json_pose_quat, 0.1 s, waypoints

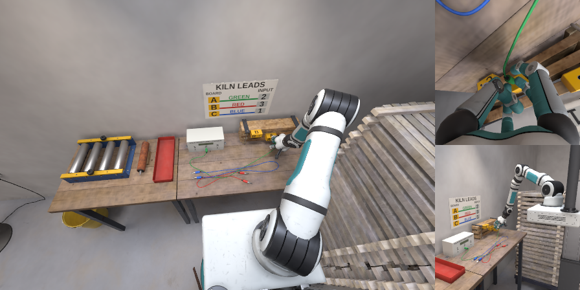R 639 -264 84, 53 2 -85, 85 2 53, 33, tips 0 28 100, 21 -7 147, 13 18 147, -14 18 147, -21 -7 147. Base. Camera 16 178 975, 59 -6 -81, -10 -100 0
{"arm": {"position": [0.639, -0.264, 0.084], "rotation": [0.190, 0.672, 0.688, 0.196], "gripper": 0.033, "thumb": [0.000, 0.028, 0.100], "index": [0.021, -0.007, 0.147], "middle": [0.013, 0.018, 0.147], "ring": [-0.014, 0.018, 0.147], "little": [-0.021, -0.007, 0.147]}, "base": [0.000, 0.000, 0.000]}

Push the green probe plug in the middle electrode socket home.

{"arm": {"position": [0.635, -0.265, 0.082], "rotation": [0.213, 0.669, 0.680, 0.214], "thumb": [0.000, 0.027, 0.099], "index": [0.022, -0.007, 0.146], "middle": [0.014, 0.019, 0.147], "ring": [-0.014, 0.018, 0.146]}}
